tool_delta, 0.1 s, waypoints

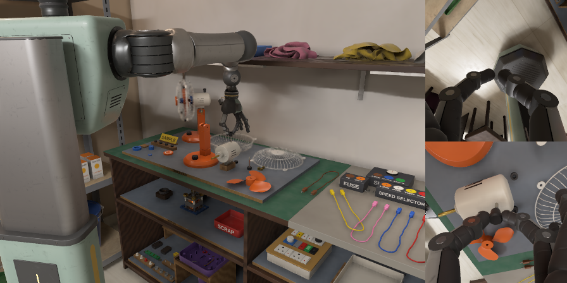R 70 408 1371, -2 100 0, 83 2 56, 12, tips 0 -16 144, 23 78 145, 0 13 146, -23 78 145. L -710 405 1287, -1 100 -1, 100 1 7, 3, tips 0 11 145, 23 -103 129, 0 -9 146, -23 -103 129. Base. Camera 1369, -1 31 95, 100 2 0

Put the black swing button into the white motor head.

R499501515500500500489t500517493i500501500m500474487r500500500 L500501500500500500499t500500499i500499499m500500500r500499499 B501500500
